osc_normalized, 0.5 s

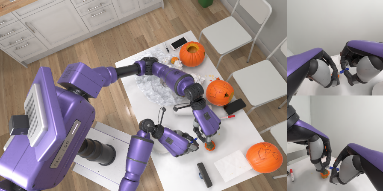R 745 323 151, 52 35 -78, 81 -50 31, 0, tips 29 64 196, 32 94 199, 12 77 116, -18 73 104, -38 72 94. L 772 363 154, -3 -28 -96, -89 45 -10, 0, tips 28 -73 192, 34 -91 199, 11 -79 110, -18 -76 97, -39 -73 88. Camera 754 65 1489, -30 30 -91, 90 40 -17

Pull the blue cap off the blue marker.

[-0.043, -0.068, 0.001, 0.000, 0.000, 0.000, 1.00, 0.004, 0.012, -0.005, 0.000, -0.009, 0.001, 0.000, 0.005, -0.036, 0.004, 0.012, -0.033, -0.007, 0.008, -0.026, 0.026, 0.043, -0.002, 0.000, 0.000, 0.000, 1.00, -0.020, 0.009, 0.014, -0.003, -0.009, 0.000, 0.000, 0.000, 0.000, 0.000, 0.000, 0.000, 0.000, 0.000, 0.000]
